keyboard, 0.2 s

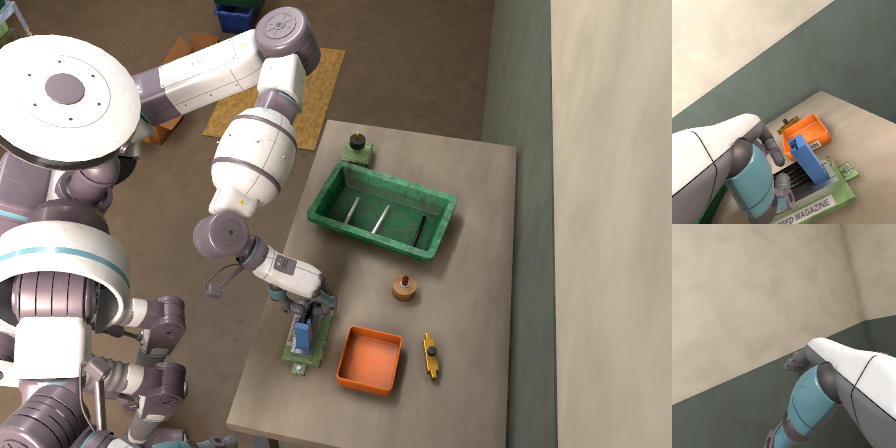R -118 794 221, 83 53 17, 40 -35 -85, 119, tips 21 -14 152, 30 130 154, 6 130 155. L -49 1052 627, 23 97 -4, -96 23 15, 4, tips 24 -41 133, 26 -76 136, 9 -54 90. Base. Camera 1122, 0 78 63, 100 0 0

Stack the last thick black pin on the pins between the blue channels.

L> r11 s1 x1
